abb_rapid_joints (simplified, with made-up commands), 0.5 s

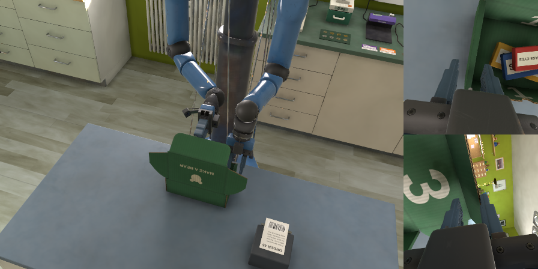R joints -46 -5 96 -90 -44 2, 527 27 242, 100 3 2, -2 -5 100, 30. L joints -10 -3 106 -4 -82 9, 496 160 100, 37 0 -93, 0 -100 0, 36. Torso joints 770. Base. Camera 1367 273 1133, -68 -19 -71, -31 95 4
T_ROB_R: MoveAbsJ [-46.3,-4.7,95.7,-90.3,-44.4,2.3], v10, fine, tool0;
T_ROB_R: g_MoveTo 29.7;
T_ROB_L: MoveAbsJ [-9.7,-2.6,105.8,-3.8,-81.7,9.5], v10, fine, tool0;
T_ROB_L: g_MoveTo 36.5;
Set_torso [770.4];
Set_base [0.0,0.0,0.0];

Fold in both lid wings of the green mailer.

T_ROB_R: MoveAbsJ [-33.5,-17.2,115.6,-45.2,-33.3,-30.9], v400, fine, tool0;
T_ROB_R: g_MoveTo 53.8;
T_ROB_L: MoveAbsJ [-1.3,-2.9,110.3,7.1,-83.1,-10.0], v100, fine, tool0;
T_ROB_L: g_MoveTo 53.5;
Set_base [0.0,0.1,0.0];
